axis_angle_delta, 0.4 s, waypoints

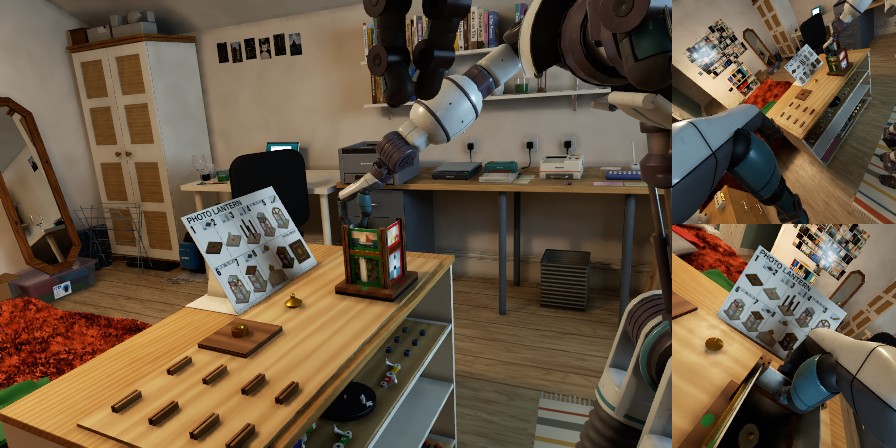R 494 -637 176, 4 -4 -100, 94 -33 5, 0, tips 22 48 153, 34 68 155, 10 67 155. L 247 454 572, 0 0 -100, -71 70 0, 119, tips 22 14 152, 30 -130 154, 6 -130 154. Base. Camera 294 758 568, 17 -95 -25, -98 -16 -8

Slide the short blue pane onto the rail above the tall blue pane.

right position: 0.0 0.0 0.0; gripper: 0.8; thumb: 0.0 -0.6 0.0; index: 0.0 0.6 0.0; middle: 0.0 0.6 0.0
left position: 0.0 0.0 0.0
